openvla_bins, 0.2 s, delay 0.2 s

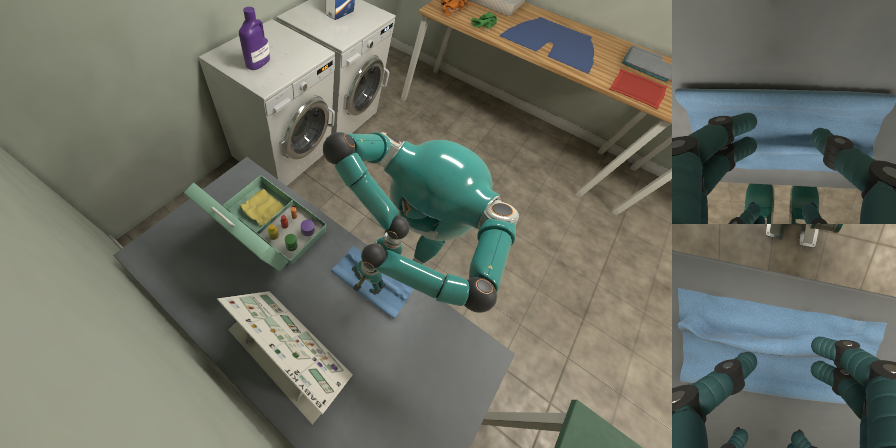R 175 138 1166, -7 54 84, 90 40 -18, 45, tips 0 -32 146, 12 31 147, -12 31 147. L 109 208 1119, 0 49 87, -77 -56 31, 46, tips 0 32 146, 12 -31 147, -12 -31 147. Base. Camera 1967, 5 -51 -86

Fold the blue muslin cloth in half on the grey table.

118 120 132 130 122 117 74 128 132 128 128 124 128 128 124 128 139 135 124 127 120 118 74 128 124 128 128 132 128 128 132 128 128 128 128
